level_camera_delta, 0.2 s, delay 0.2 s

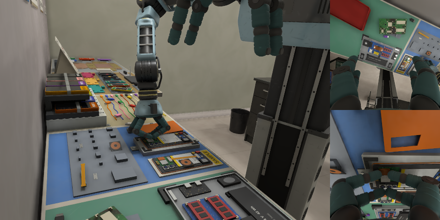R -22 336 669, 12 96 -24, 90 0 43, 9, tips 19 -13 109, 19 12 108, -19 8 106, -19 -7 106. L 73 6 321, 0 100 0, -70 0 71, 112, tips 19 66 131, 19 -66 131, -19 -66 131, -19 66 131. Base. Camera 356, 2 32 95, 100 -7 0

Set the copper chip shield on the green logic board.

R500502500500500500506t500497500i500503500m500502500r500498500 L500500500500500500500 B500500500
